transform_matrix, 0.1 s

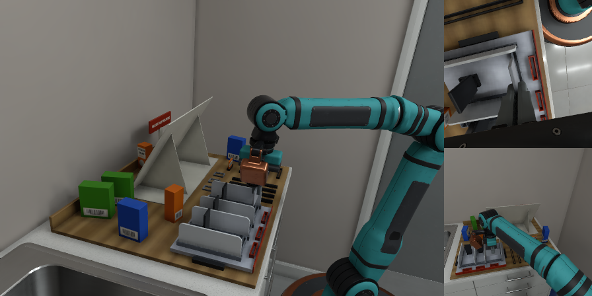R 442 79 118, 0 -1 -100, -96 29 0, 3. Base. Camera 560 901 554, -1 -93 -36, -100 -1 6
matrix: -0.287 -0.958 -0.001 0.442 -0.958 0.287 -0.007 0.079 0.007 -0.001 -1.000 0.118; gripper: 0.003
base: 0.000 0.000 0.000

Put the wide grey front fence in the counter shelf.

matrix: -0.287 -0.958 0.003 0.442 -0.958 0.287 -0.004 0.079 0.003 -0.004 -1.000 0.090; gripper: 0.000
